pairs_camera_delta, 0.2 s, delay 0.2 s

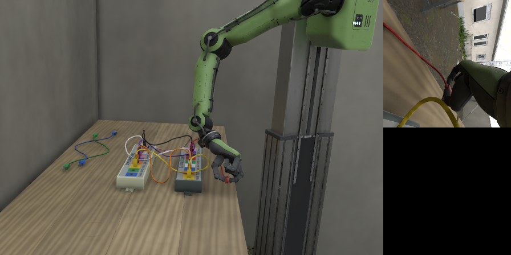R 111 173 1207, -12 88 -46, 99 7 -12, 2, tips 18 35 107, 20 59 108, 7 45 62, -10 43 55. Base. Camera 543, 4 -96 -27

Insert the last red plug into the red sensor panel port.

position x=-3 y=-66 z=-17 rotation rx=+2.4 ry=-20.3 rz=-7.3 grip=-2 thumb thumb_x=+2 thumb_y=+15 thumb_z=-9 index index_x=+1 index_y=-13 index_z=-8 middle middle_x=+0 middle_y=+0 middle_z=+0 ring ring_x=+0 ring_y=+0 ring_z=+0
